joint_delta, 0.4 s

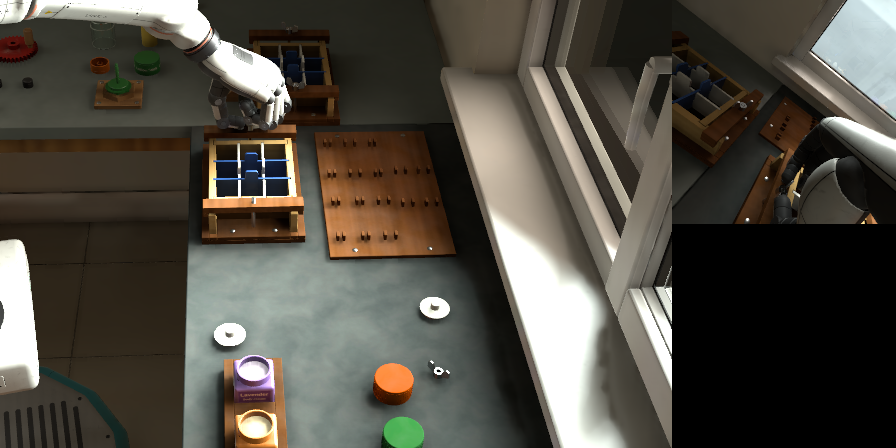R joints -29 6 108 -48 48 49, 602 228 62, 0 0 -100, 98 -18 0, 6, tips 23 47 155, 25 86 157, 9 62 106, -14 57 94, -30 56 85. Torso joints 278. Base. Camera 273 -1226 1131, 25 72 -65, 96 -28 5

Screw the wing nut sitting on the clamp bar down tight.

R455552437385692684494t506505498i499498499m500500500r499500500 B500500500
